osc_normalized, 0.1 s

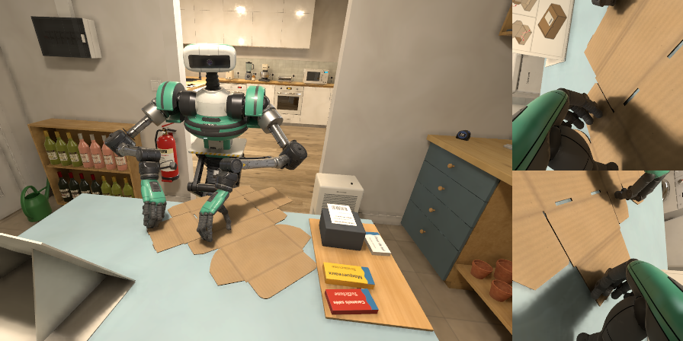R 538 -110 820, 21 -35 -91, 58 79 -17, 53, tips 15 8 125, 21 68 123, 4 84 125, -12 86 122, -28 88 109. L 579 144 825, 23 32 -92, -66 74 10, 62, tips 15 -8 125, 23 -86 126, 4 -85 125, -12 -86 122, -27 -88 109. Base. Camera 1179 309 1341, -90 -7 -43, -10 99 4

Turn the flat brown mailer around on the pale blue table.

[0.080, 0.063, -0.001, 0.008, -0.008, -0.056, -0.33, 0.000, 0.000, 0.000, 0.002, 0.020, 0.001, 0.000, 0.000, 0.000, 0.000, 0.000, 0.000, 0.000, 0.000, 0.000, -0.011, 0.065, -0.002, 0.001, 0.001, -0.007, -0.20, 0.000, 0.000, 0.000, 0.000, 0.000, 0.000, 0.000, 0.000, 0.000, 0.000, 0.000, 0.000, 0.000, 0.000, 0.000, 0.000, 0.000, 0.000]
